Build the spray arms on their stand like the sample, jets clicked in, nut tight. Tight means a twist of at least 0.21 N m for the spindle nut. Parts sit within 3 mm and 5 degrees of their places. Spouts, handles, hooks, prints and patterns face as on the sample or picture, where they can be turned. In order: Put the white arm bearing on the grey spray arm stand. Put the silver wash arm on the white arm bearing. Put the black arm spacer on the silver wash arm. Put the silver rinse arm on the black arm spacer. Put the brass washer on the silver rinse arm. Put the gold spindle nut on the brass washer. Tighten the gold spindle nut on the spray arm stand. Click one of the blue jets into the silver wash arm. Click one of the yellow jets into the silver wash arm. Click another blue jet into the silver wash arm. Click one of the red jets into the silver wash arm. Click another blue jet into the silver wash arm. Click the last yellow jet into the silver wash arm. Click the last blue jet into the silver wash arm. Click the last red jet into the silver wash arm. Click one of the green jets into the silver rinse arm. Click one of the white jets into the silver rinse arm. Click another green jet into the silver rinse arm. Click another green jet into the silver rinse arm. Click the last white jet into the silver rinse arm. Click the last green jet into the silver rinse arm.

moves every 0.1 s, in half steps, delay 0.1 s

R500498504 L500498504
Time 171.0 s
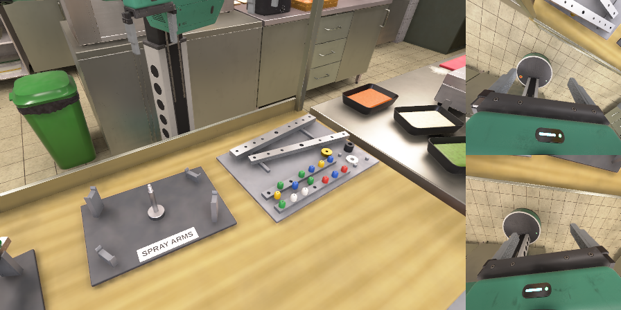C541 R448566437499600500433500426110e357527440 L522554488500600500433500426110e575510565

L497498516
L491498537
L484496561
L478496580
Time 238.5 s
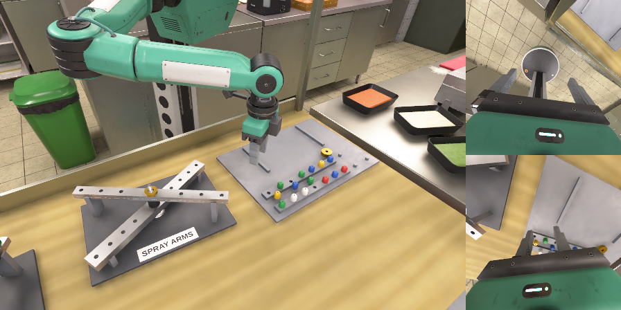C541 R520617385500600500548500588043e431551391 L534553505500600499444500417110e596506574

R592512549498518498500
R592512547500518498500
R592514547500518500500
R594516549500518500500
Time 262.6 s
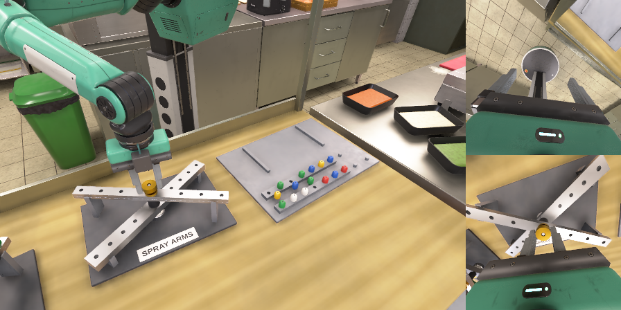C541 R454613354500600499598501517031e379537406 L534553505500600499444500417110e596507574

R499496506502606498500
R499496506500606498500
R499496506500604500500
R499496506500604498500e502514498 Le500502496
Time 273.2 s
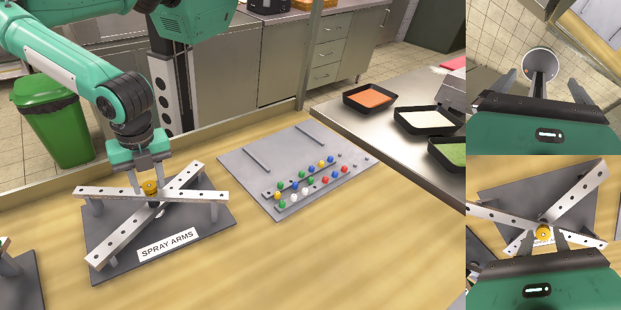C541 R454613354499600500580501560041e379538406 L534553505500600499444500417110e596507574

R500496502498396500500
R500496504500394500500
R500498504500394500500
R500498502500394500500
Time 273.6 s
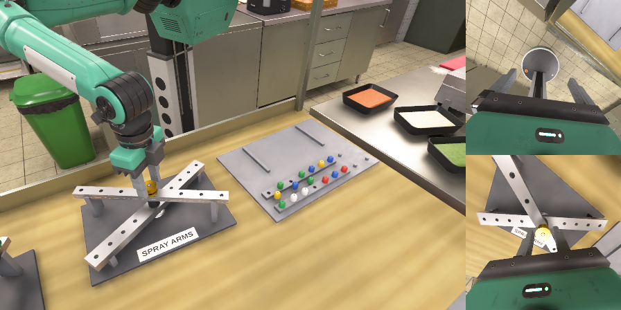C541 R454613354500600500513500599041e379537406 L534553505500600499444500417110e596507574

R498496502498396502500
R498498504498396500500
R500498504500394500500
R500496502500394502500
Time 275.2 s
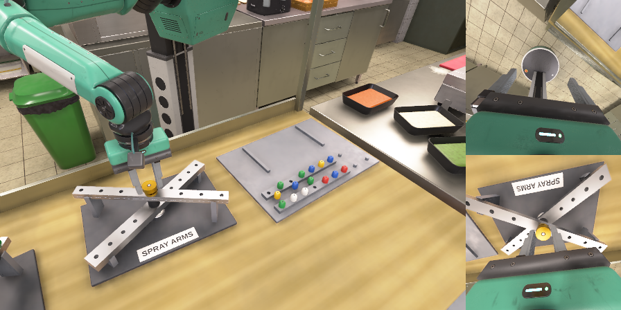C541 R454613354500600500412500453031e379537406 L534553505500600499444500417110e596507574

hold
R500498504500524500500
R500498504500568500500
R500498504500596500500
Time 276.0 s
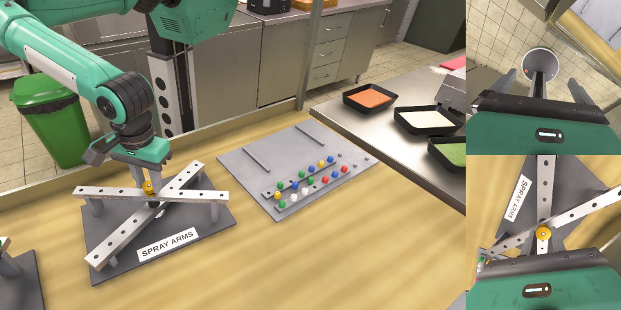C541 R454613354500600499415500553031e379537406 L534553505500600499444500417110e596507574

R498496504500606498500
R498496504500606498500
R498496504500606500500
R498496504500604500500
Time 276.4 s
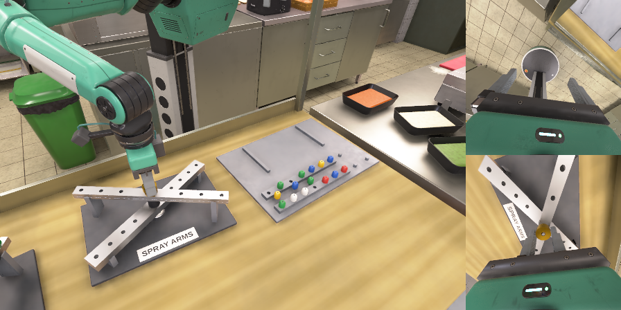C541 R454613354500600499479501598031e379537406 L534553505500600499444500417110e596507575

R498496504500604500500
R498496504500606500500
R498496504500606498500
R498496504500606498500
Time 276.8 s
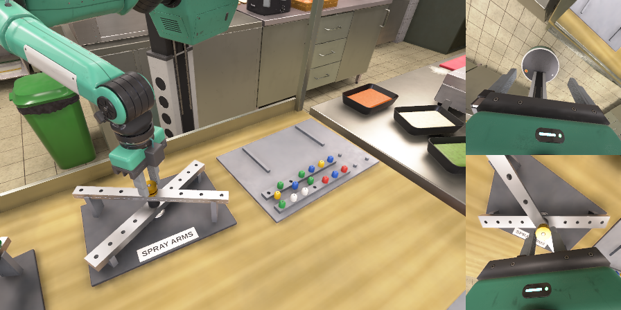C541 R454613354500600499556501583031e379537406 L534553505500600499444500417110e596507575

R498496504502606498500
R497496506502606498500
R497496506502606500500
R499496506502604500500e502514498 Le500500498
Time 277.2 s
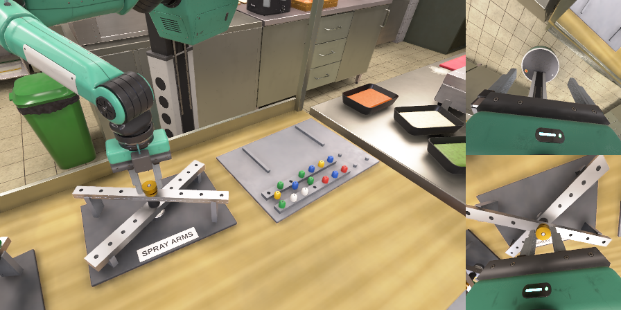C541 R454613354500600499599500517031e379537406 L534553505500600499444500417110e596507575

R499496506500604498500
R499496506500606498500
R499496506502606498500
R500496504502606500500
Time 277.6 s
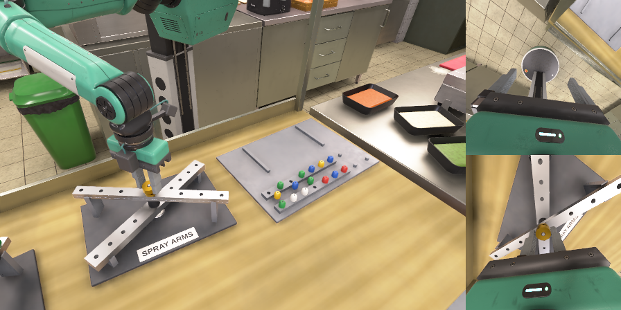C541 R454613354500600499581500441030e379537406 L534553505500600499444500417110e596506575

R500496504500606500500
R500496504500606498500
R500496504500606498500
R500496504500580500500
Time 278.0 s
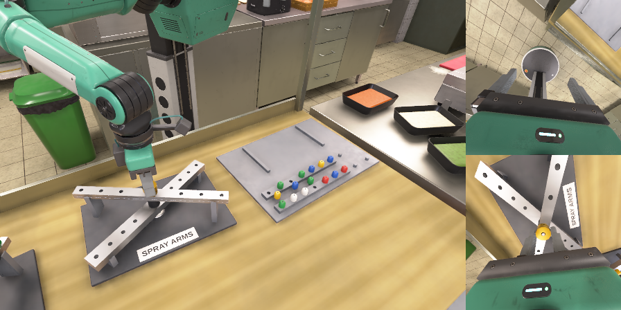C541 R454613354500600499513499401030e379537406 L534553505500600499444500417110e596506575

R500496504500538500500
hold
hold
R500496504500500500510
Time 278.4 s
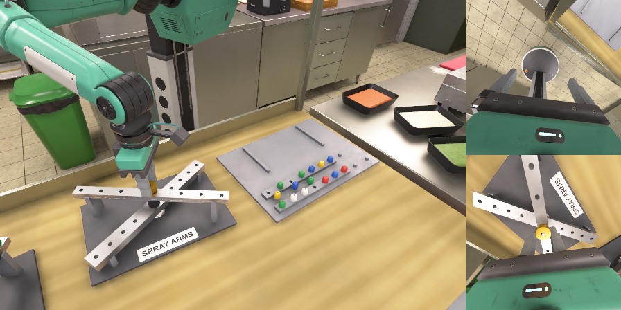C541 R454613354500600499496499400030e379537406 L534553505500600499444500417110e596506575

hold
hold
hold
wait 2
R500498504500492500500
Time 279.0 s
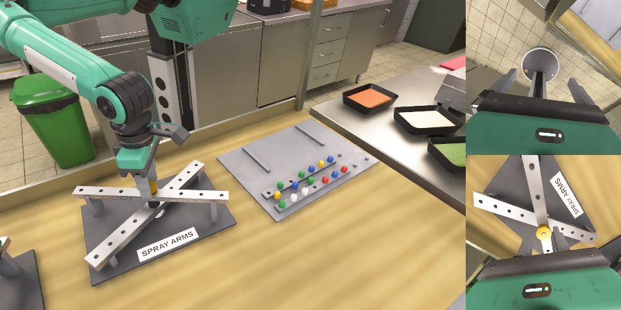C541 R454613354500600499496499400040e379537406 L534553505500600499444500417110e596506575

R500498504500454500500
R500498504500414500500
R498498502500398500500
R498498502498394500500
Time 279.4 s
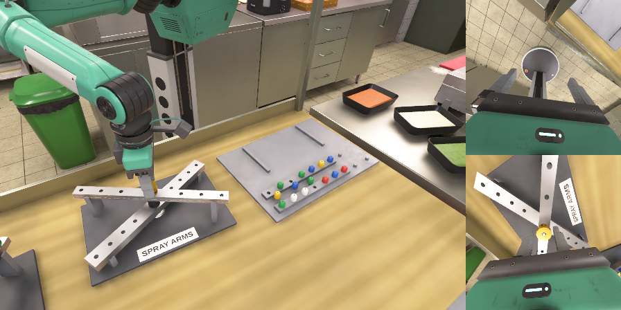C541 R454613354500600500539500408040e379537406 L534553505500600499444500417110e596506575

R500498504498394500500
R500496504500394502500
R500496502500394502500
R500498502498394500500
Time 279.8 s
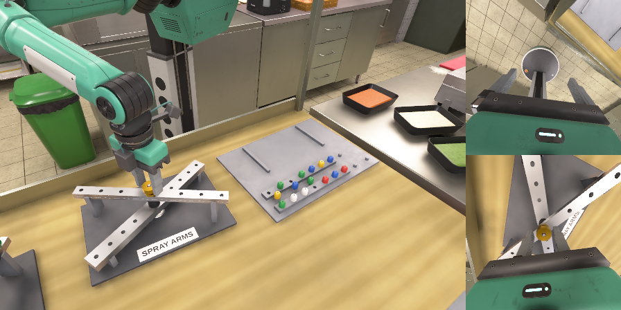C541 R454613354499600500594501465040e379538406 L534553505500600499444500417110e596506575

R500498504498392500500
R498496504500392500500
R498496502500394500500
R500498502498394500500
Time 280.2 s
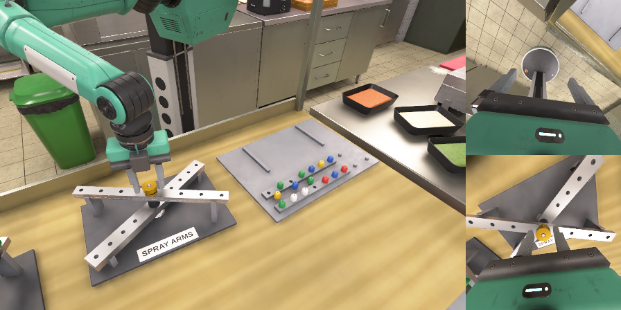C541 R454613354500600500590500544040e379537406 L534553505500600499444500417110e596506575

R500498504498394500500
R500496504500394502500
R500496502500394502500
R500498502500394500500
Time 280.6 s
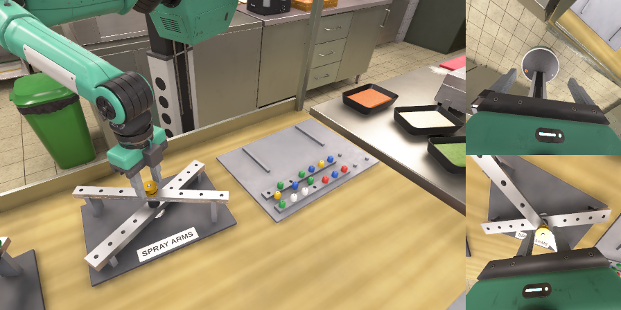C541 R454613354499600500529501596040e379537406 L534553505500600499444500417110e596506575

R498498502500394500500
R498496504498400500500
R500496504498438500500
R500498502500478500500
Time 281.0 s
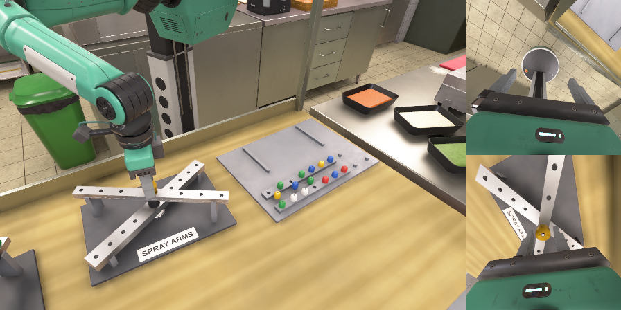C541 R453613354500600499457501590040e379537406 L534553505500600499444500417110e596506575

R500498502
R500498502500502500460
hold
R500496504500500500500
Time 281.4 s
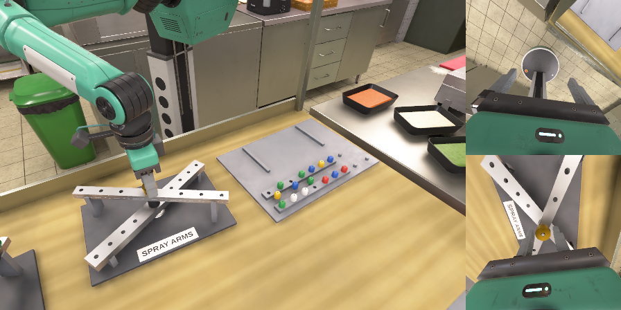C541 R454613354500600499453500589031e379537406 L534553505500600499444500417110e596506575

hold
R499496506500508500500
R499496506500546500500
R499496506500586500500
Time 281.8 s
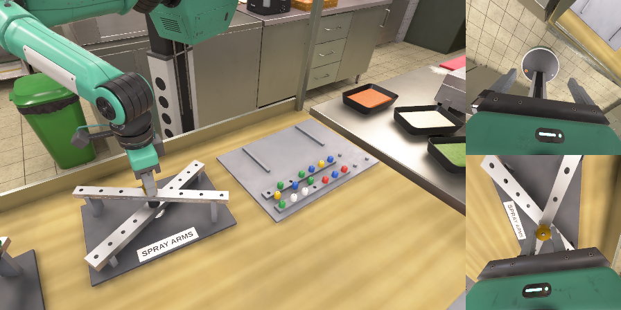C541 R454613354500600499460501591031e379537406 L534553505500600499444500417110e596506575

R499496506500604500500
R500496504500608498500
R500496504500610498500
R500496504500610498500
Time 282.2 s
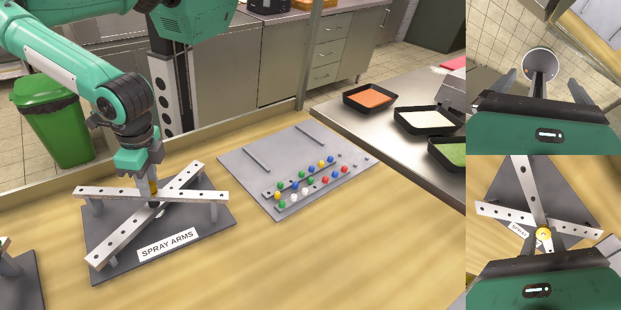C541 R454613354500600499536501593031e379537406 L534553505500600499444500417110e596506575

R500496504502608498500
R500496504502608498500
R500496504502608500500
R500496504500608500500
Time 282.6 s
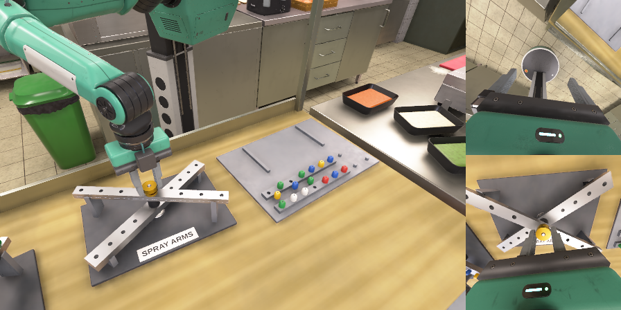C541 R454613354500600499593501537031e379537406 L534553505500600499444500417110e596506575

R500496504500608498500
R498496504500608498500e500510500 Le500500498
R498496504500608498500
R500496504500608500500
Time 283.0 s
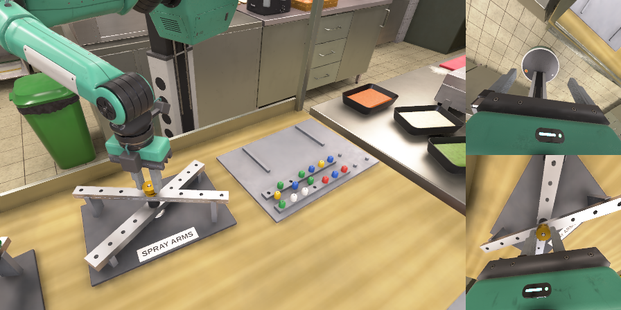C541 R454613354500600499592500460029e379538406 L534553505500600499444500417110e596506575

R498496504500568500500
R498498504500526500500
hold
hold
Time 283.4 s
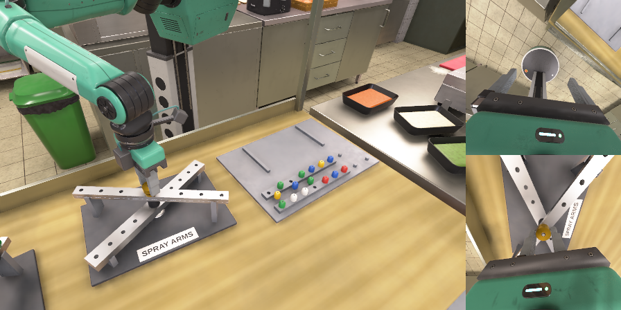C541 R454613354500600499568500427031e379538406 L534553505500600499444500417110e596506575

R498498504500544500500
R498498504500582500500
R498498504500560500500
hold
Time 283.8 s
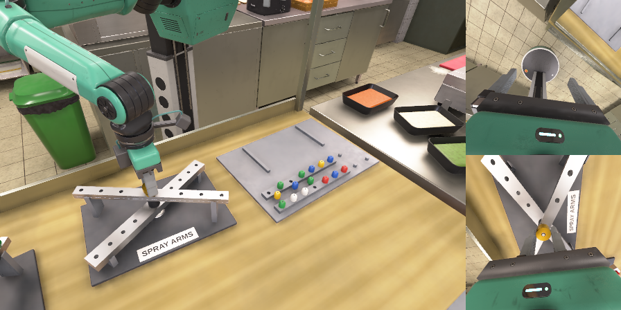C541 R454613354500600499535499406029e379538406 L534553505500600499444500417110e596506575

hold
R498498504500500500500
hold
R498498504500500500513
hold
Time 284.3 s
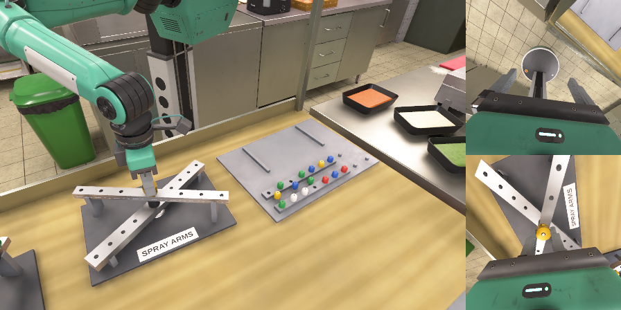C541 R454613354500600499534499406032e379538406 L534553505500600499444500417110e596506575

R500496504
hold
R500496502500492500500
R500498502500456500500
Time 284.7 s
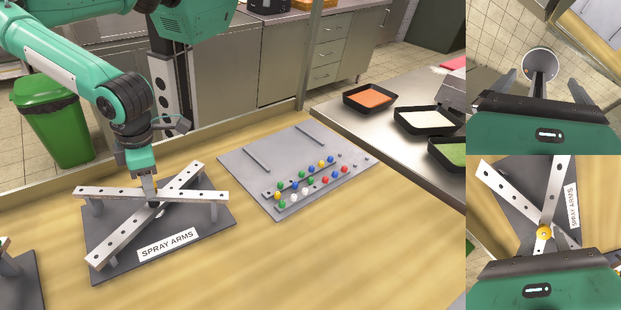C541 R453613354500600499535500406042e379538406 L534553505500600499444500417110e596506575

R500498504500420500500
R500496504500404500500
R500496502498400500500
R498498502498400500500
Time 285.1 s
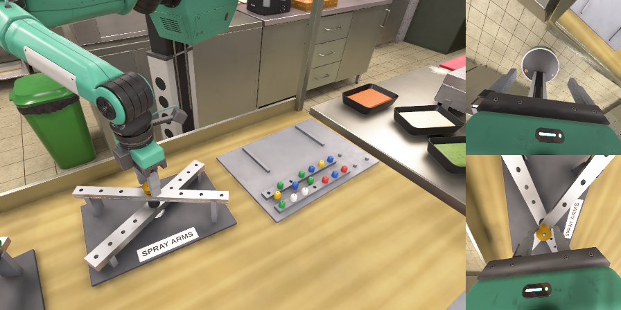C541 R454613354500600500582500442042e379538406 L534553505500600499444500417110e596506575

R498498504500400500500
R500498504500400502500
R500498502498400502500
R500496502498400500500
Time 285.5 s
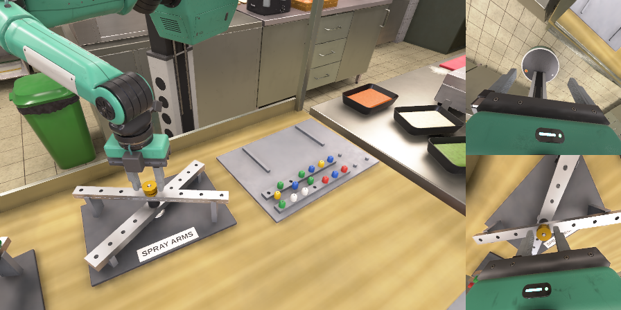C541 R454613354499600500599501515042e379538406 L534553505500600499444500417110e596506575

R500496504500400500500
R500496504500400500500
R500498502500400500500
R498498502500400500500
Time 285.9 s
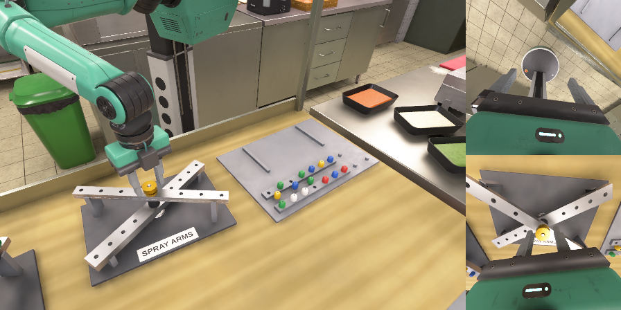C541 R454613354500600500561500579042e379537406 L534553505500600499444500417110e596506575

R500498504498400500500
R500496504498400500500
R500496502500400502500
R500498502500400502500
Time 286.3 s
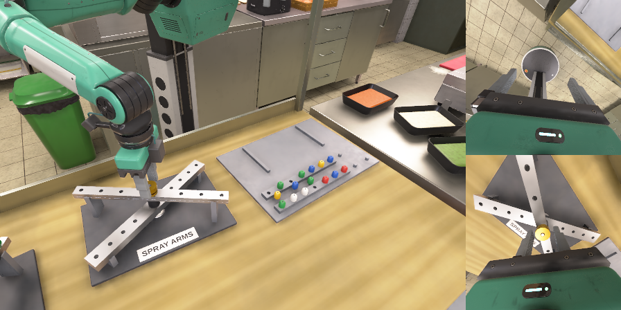C541 R454613354500600500479500598042e379537406 L534553505500600499444500417110e596506575

R500496502500406500500
R498478504500442500500
R502462504500480500500
R521470508498490500500
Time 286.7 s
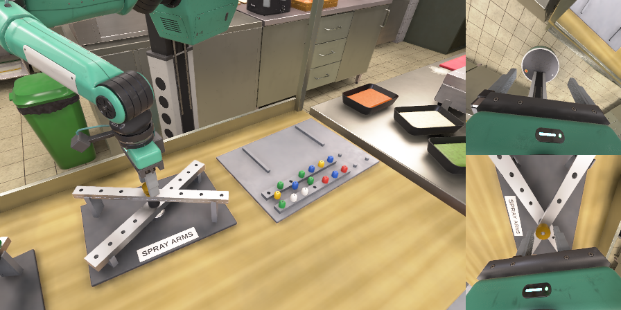C541 R454610354499600500439500579042e379537406 L534553505500600499444500417110e596506575

R545486514500486500486
R572502521500480500500
R594510525500474500500e561562468
R602514528500472500500e571562468
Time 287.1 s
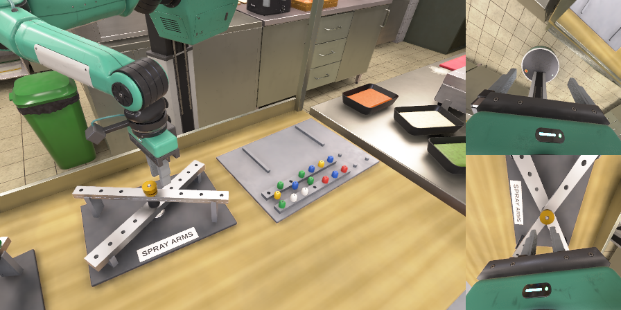C541 R466609357500600500429500571028e387546402 L534553505500600499444500417110e596506575

R604514528500470500500e577558471
R602518530500470500500
R602516530500472500500
R602518530500472498500
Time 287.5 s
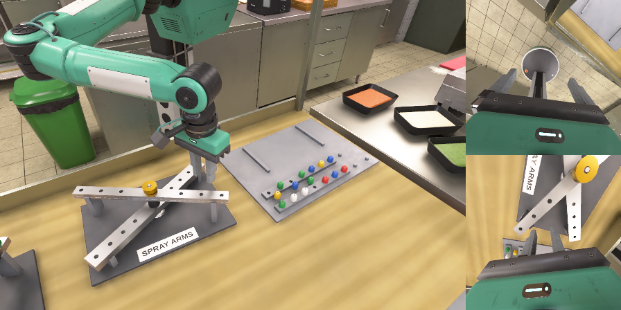C541 R489613362499600500415499553028e405558396 L534553505500600499444500417110e596506575

R602520528498470498500
R602520528498470500500
R602520530500470500500
R602520530500470500500
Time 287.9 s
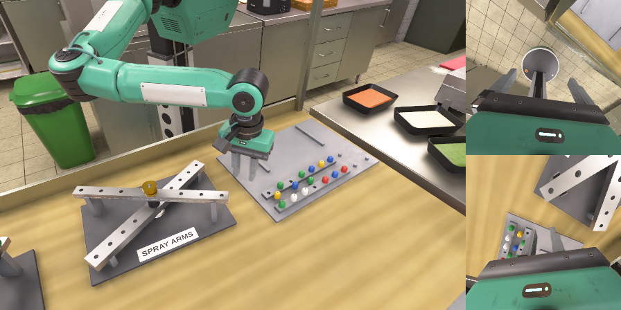C541 R512618368500600500405500532028e425567394 L534553505500600499444500417110e596506575

R598522527498472500500
R590522524498474498500
R578520521500476498500
R557518517500482500500
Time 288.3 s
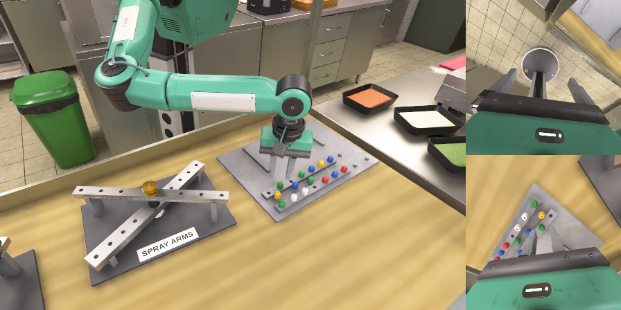C541 R533623373500600500401500512028e444572396 L534553505500600499444500417110e596506574

R537512513498488500500
R515506507
R504500504
R498498502500500498500
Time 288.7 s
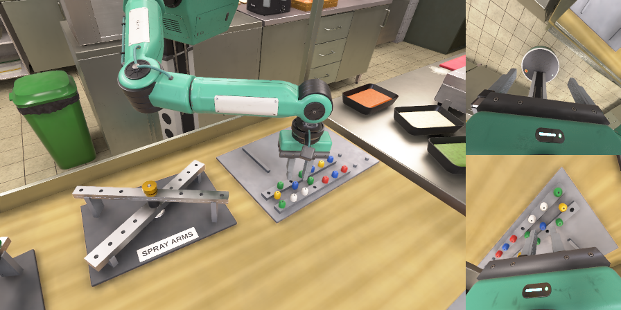C541 R540626375500600500400500504028e449573397 L534553505500600499444500417110e596506574

hold
R500496502500500500500
hold
hold
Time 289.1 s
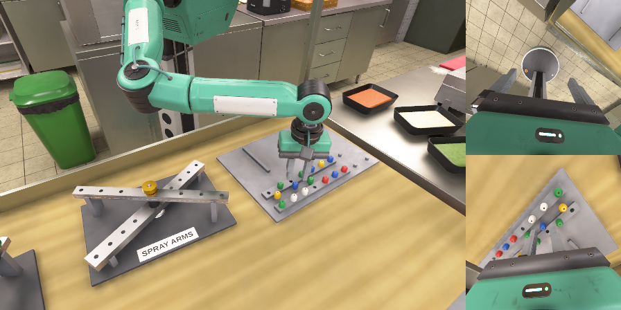C541 R540626375500600500400500504028e449573397 L534553505500600499444500417110e596506574

hold
hold
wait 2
R498500502
R498502502
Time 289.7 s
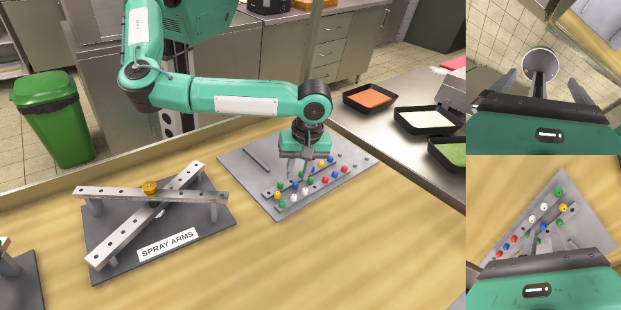C541 R540626375500600500400500504028e449573397 L534553505500600499444500417110e596506574

hold
hold
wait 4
R500512502
R502526502
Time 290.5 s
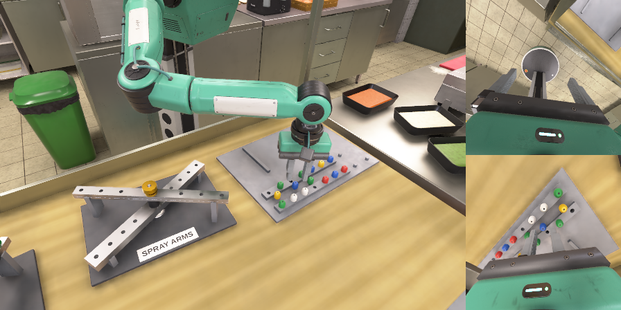C541 R540627375500600500400500504028e449573397 L534553505500600499444500417110e596506574

R500528502
R500522504
R500512504
hold
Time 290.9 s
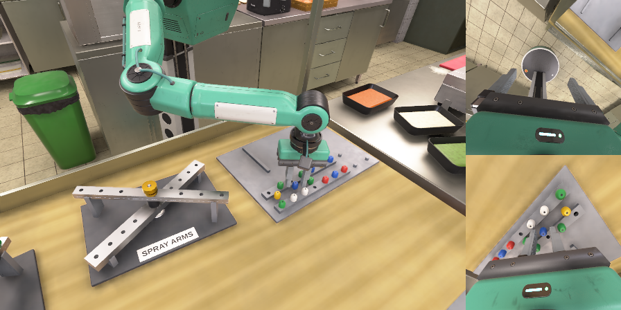C541 R540633375500600500400500504028e449575398 L534553505500600499444500417110e596506574

hold
R500496504500500500472
hold
hold
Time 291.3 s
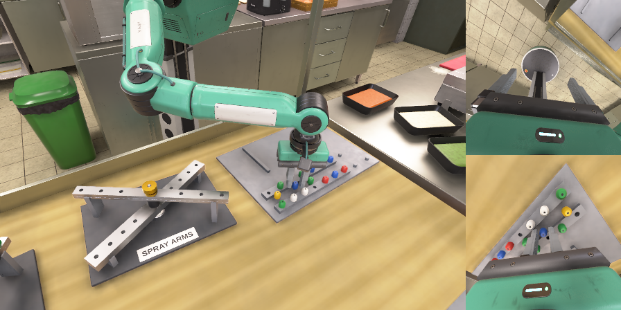C541 R540633375500600500400500504015e450575398 L534553505500600499444500417110e596506574

hold
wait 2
R498476502
R498454502
R494450501
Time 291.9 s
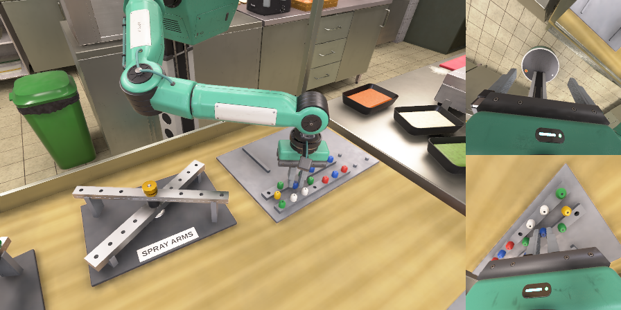C541 R540630375500600500400500504014e449573397 L534553505500600499444500417110e596506574

R482460500
R454472498
R430478494
R410484492
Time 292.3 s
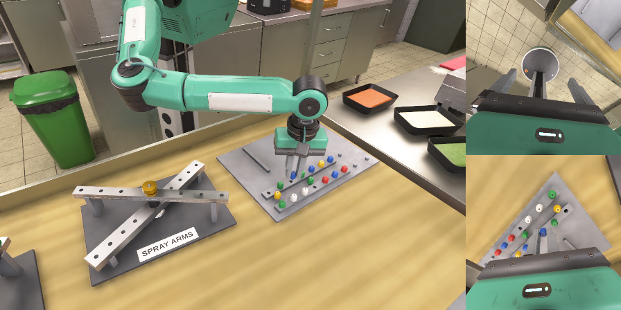C541 R533623374500600500400500504014e440570395 L534553505500600499444500417110e596506574

R400486491
R398486491
R400486491
R400490491
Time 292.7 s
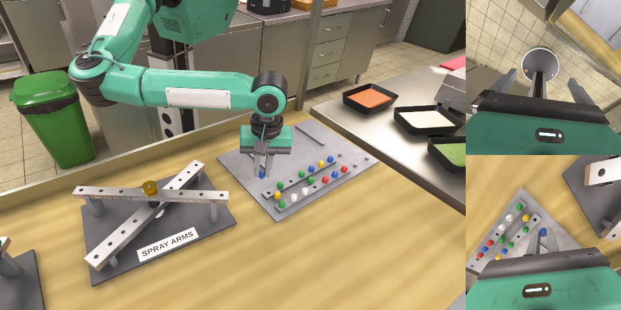C541 R511620371500600500400500504014e418565394 L534553505500600499444500417110e596506575

R398490491
R398490491
R398492491
R398494491
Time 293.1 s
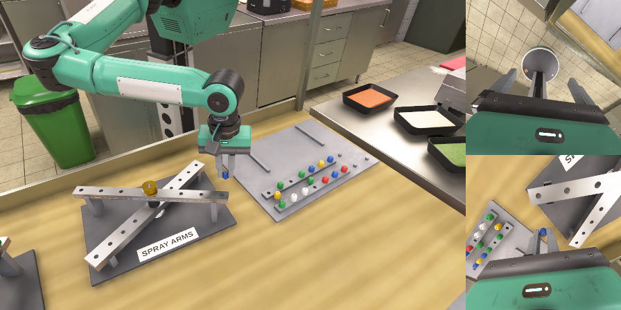C541 R489618369500600500400500504014e398555398 L534553505500600499444500417110e596506575

R400494491
R410496492
R422498493
R444502495
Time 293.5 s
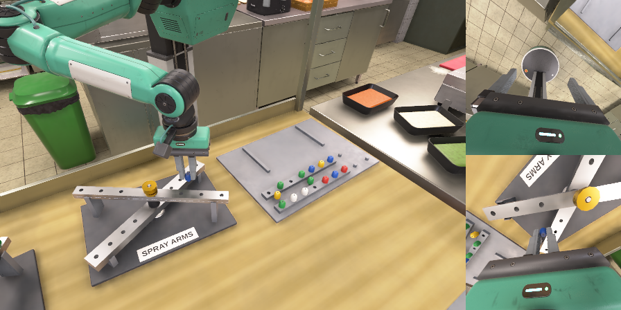C541 R468618366500600500400500504014e383543404 L534553505500600499444500417110e596506575

R464504499
R482502500
hold
hold
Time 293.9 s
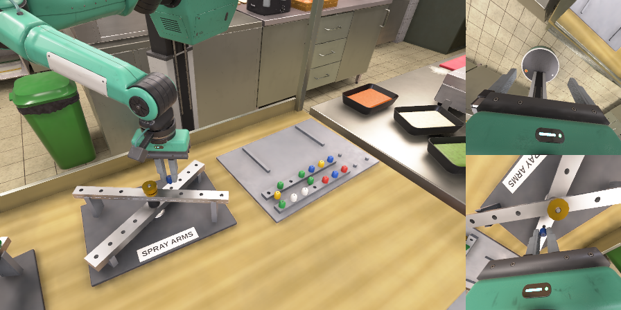C541 R462619365500600500400500504014e380540405 L534553505500600499444500417110e596506575

hold
hold
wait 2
R498508504
R497520506
